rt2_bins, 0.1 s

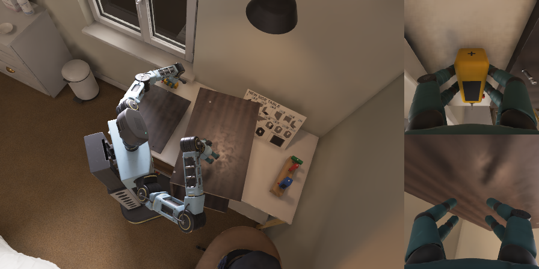R 403 -150 1248, 51 0 -86, -22 97 -13, 50, tips 19 -33 131, 19 33 131, -19 34 131, -19 -33 131. L 419 613 762, -20 20 -96, -71 -70 0, 34, tips 19 25 130, 19 -25 130, -19 -25 130, -19 26 131. Base. Camera 127 -514 2448, 20 36 -91, 94 -33 8

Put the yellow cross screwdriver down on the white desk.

0 128 128 128 128 128 128 140 128 128 128 128 128 128 128 128 128 128 128 128 128 128 128 128 128 128 220 128 146 134 129 102 140 129 102 139 129 154 141 128 128 128
